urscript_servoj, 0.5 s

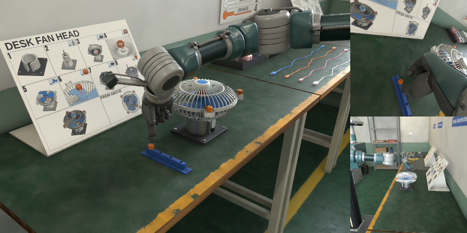R joints 81 -16 -96 64 53 -104 123, 534 202 64, 0 1 -100, 72 -69 -1, 15, tips 15 26 124, 15 68 126, 7 43 74, -10 40 66, -22 39 60. Torso joints 631. Base. Camera -6 750 478, 58 -69 -43, -76 -65 2
servoj([1.4156, -0.2871, -1.6705, 1.1151, 0.9252, -1.8128, 2.1437])
rq_move(215)
set_thumb([0.015, 0.026, 0.124])
set_index([0.015, 0.068, 0.126])
set_middle([0.007, 0.043, 0.074])
set_ring([-0.010, 0.040, 0.066])
set_little([-0.022, 0.039, 0.060])
set_torso([0.631])
set_base([0.000, 0.000, 0.0000])

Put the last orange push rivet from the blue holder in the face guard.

servoj([1.3438, -0.2957, -1.6772, 1.0809, 0.8517, -1.7924, 2.1382])
rq_move(214)
set_thumb([0.015, 0.025, 0.124])
set_middle([0.006, 0.043, 0.074])
set_little([-0.021, 0.039, 0.059])
set_torso([0.630])
set_base([0.000, 0.000, -0.0003])
